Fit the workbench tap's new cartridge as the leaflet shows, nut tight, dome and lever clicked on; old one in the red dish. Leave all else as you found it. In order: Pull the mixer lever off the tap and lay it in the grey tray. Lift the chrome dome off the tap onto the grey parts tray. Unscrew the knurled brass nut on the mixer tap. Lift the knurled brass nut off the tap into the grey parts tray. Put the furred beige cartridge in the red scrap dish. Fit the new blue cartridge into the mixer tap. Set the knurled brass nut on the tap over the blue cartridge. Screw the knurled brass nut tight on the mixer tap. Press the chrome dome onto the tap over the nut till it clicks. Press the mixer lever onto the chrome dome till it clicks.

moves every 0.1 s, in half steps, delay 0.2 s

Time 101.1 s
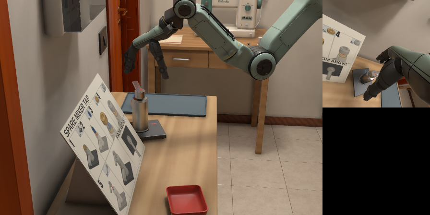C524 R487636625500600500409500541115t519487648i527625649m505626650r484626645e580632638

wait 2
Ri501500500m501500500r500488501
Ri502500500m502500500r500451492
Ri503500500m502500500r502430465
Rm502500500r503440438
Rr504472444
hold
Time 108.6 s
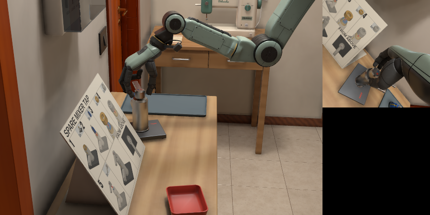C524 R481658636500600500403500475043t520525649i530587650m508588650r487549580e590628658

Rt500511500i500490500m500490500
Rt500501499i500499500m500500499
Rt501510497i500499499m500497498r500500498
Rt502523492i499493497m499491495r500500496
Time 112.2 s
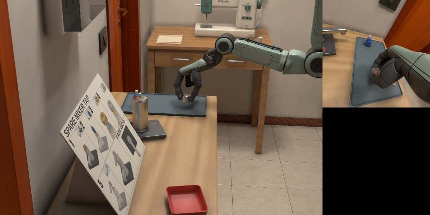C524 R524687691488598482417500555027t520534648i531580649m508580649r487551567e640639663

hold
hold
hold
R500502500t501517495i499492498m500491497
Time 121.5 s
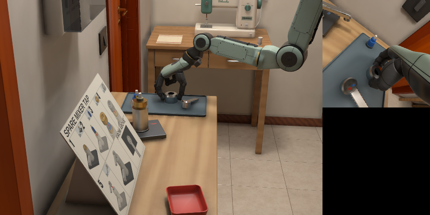C524 R509692708500600500401500516049t519522649i531590650m508590649r487551567e618637672

Rt500500499i500501500m500501500
R500498500t500496500i500505500m500505500r500500501
R500492500t500491500i500509500m500509500r500498506
R500470500r500497508
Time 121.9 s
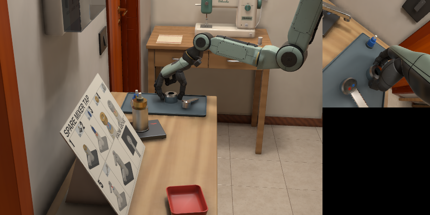C524 R509692708500600500401500516053t519520648i531591650m508592650r487551567e618637672

R498446500t500495500i500504500m500504500r500497508
R497422493t500499500m500500501r500499507
R493410481500502498500m500499500
R483422459500520498500
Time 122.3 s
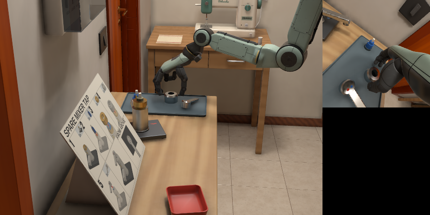C524 R509685708499600500401499516069t519512648i531600650m508601650r487548575e618637672

R474442437498536500500t500501501
R469458420498544500500r500500501
R464466411500544498500
R463468407500544500500
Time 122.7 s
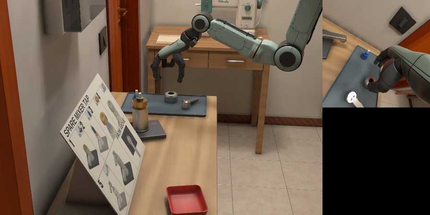C524 R506670701500600500404500527068t519512648i531600650m508600650r487548579e614636671

R463470407500546500500
R463470407500546500500
R463468405500546500500
R463468405498546498500
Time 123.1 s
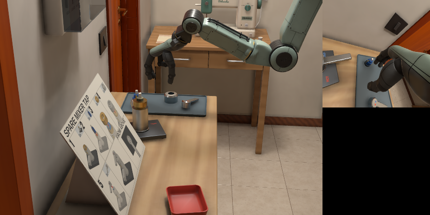C524 R497661679499600500421499562068t519513649i531600650m508600650r487548580e605634664

R461470406498546498500
R461470406500546500500
R463470407500546500500
R467478417498542500500
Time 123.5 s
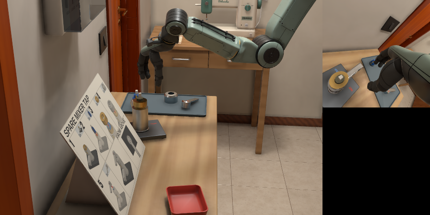C524 R489654658500600500449500586068t519513649i531600650m508600650r487548580e588626652

R473490431498540500500
R482506450498534500500
R491526478500524500500
R498530498500514500500
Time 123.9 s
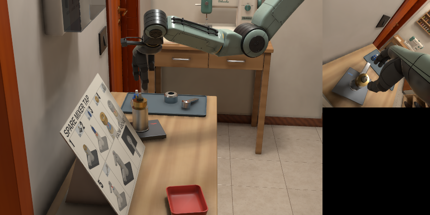C524 R482650639499600500480499598068t519513649i531600650m508600650r487548580e571612639

R500516502498506500500
hold
hold
hold
